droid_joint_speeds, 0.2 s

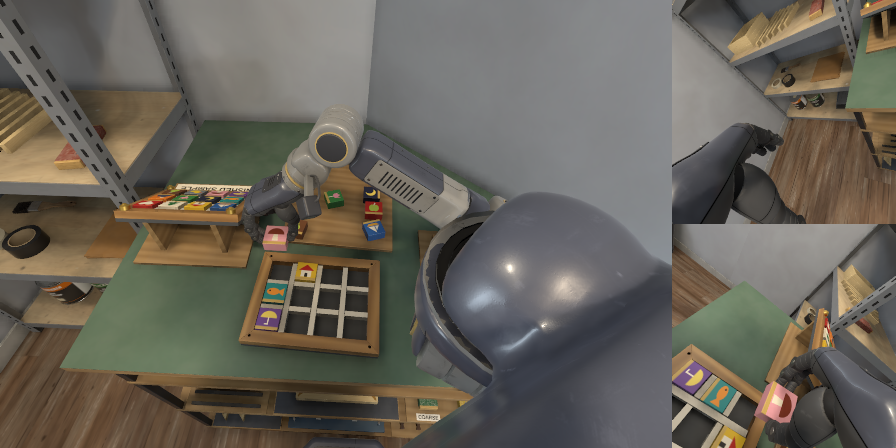R joints 71 61 -71 113 75 -81 -10, 436 -219 137, 0 -1 -100, 73 68 0, 37, tips 14 19 124, 23 71 126, 6 71 125, -10 42 56, -22 42 51. L joints 88 63 -55 126 69 -99 20, 374 341 204, 0 0 -100, -100 0 0, 96, tips 15 12 123, 21 -106 124, 4 -106 125, -13 -107 122, -28 -104 102. Torso joints 582. Base. Head -43 49. Camera 91 -52 590, 48 -45 -76, -68 -73 0

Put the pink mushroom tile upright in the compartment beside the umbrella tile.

[0.53, -0.48, -0.62, 0.95, -0.54, -0.02, 0.48, 0.76, 0.000, 0.000, 0.000, 0.000, 0.000, 0.000, 0.000, 0.000, 0.000, 0.000, 0.000, 0.000, 0.000, 0.000, 0.000, -0.01, 0.01, 0.01, 0.00, 0.01, -0.01, 0.01, 0.00, 0.000, 0.000, 0.000, 0.000, 0.000, 0.000, 0.000, 0.000, 0.000, 0.000, 0.000, 0.000, 0.000, 0.000, 0.000, -0.004, 0.000, 0.000, 0.00, 0.00, 0.00]
